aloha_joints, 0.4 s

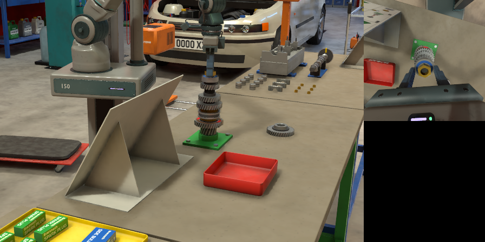R joints -77 34 -19 92 13 56 140, 298 490 1049, -2 0 -100, -100 -6 2, 49. Torso joints 592. Base. Camera 2010 658 1420, -94 -14 -30, -15 99 1
[-1.345, 0.592, -0.329, 1.609, 0.235, 0.985, 2.452, 0.45, 0.592, 0.000, 0.000, 0.000]

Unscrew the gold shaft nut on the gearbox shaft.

[-1.349, 0.592, -0.332, 1.612, 0.230, 0.978, 2.456, 0.00, 0.592, 0.000, 0.000, 0.000]
